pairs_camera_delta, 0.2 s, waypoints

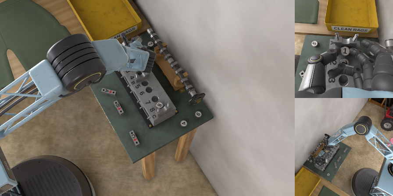R -101 -213 1529, -31 -25 92, 86 -47 17, 24, tips 0 -21 175, 30 60 178, 0 26 180, -30 -25 119. Base. Camera 2252, -1 -39 -92

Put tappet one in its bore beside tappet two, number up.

position x=+0 y=+0 z=+0 grip=+17 thumb thumb_x=+0 thumb_y=-15 thumb_z=-1 index index_x=+0 index_y=+1 index_z=+0 middle middle_x=+0 middle_y=+5 middle_z=+0 ring ring_x=+0 ring_y=+0 ring_z=+0 | base forward=+0 left=+0 turn_left=+0.0
